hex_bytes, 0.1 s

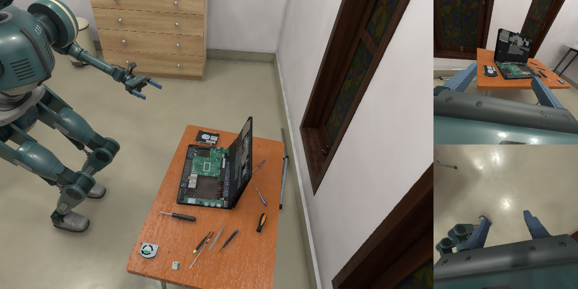R -683 744 321, 0 100 0, -65 0 -76, 70. L -276 873 1210, 85 8 -52, -51 -8 -85, 110. Base. Camera 1069, 4 71 70, 100 -5 0

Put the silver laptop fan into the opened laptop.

8008008008008008005D1800800800800800800000864828854
